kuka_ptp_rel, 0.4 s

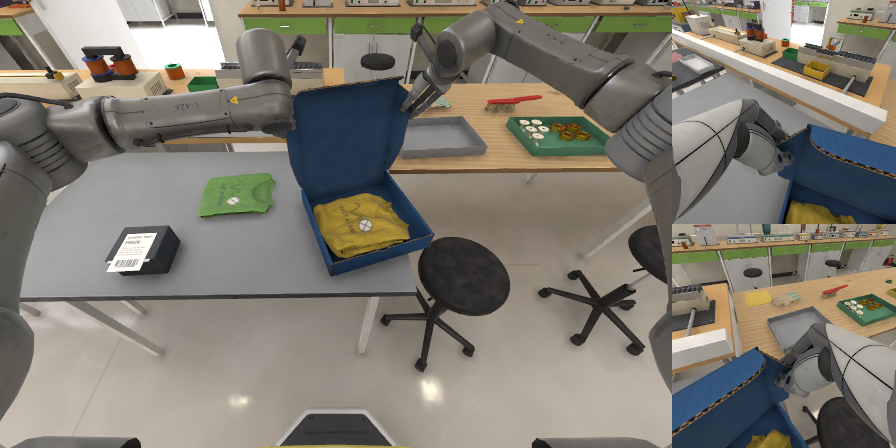R joints 81 50 -62 65 -111 63 -97, 837 -186 289, 20 48 -85, 79 -59 -15, 0, tips 18 45 134, 23 58 135, 7 60 135, -12 50 129. L joints 79 48 -69 108 50 -91 143, 744 116 288, 34 -39 -85, -56 -82 15, 0, tips 17 -43 134, 24 -57 135, 6 -58 134, -11 -56 131. Torso joints 726. Base. Head 0 49. Camera 136 0 622, 66 0 -76, 0 -100 0

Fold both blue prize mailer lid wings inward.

R: PTP_REL {A1 0.39, A2 0.53, A3 -0.67, A4 2.44, A5 -1.66, A6 1.24, A7 4.29}
R: SET_thumb({thumb_x -0.1, thumb_y 2.6, thumb_z -2.8})
R: SET_index({index_x -1.1, index_y -3.4, index_z -1.9})
R: SET_middle({middle_x -0.4, middle_y -0.8, middle_z -0.9})
L: PTP_REL {A1 -0.41, A2 0.73, A3 0.36, A4 -0.55, A5 0.10, A6 1.57, A7 -1.68}
L: SET_thumb({thumb_x 0.0, thumb_y -2.0, thumb_z -0.9})
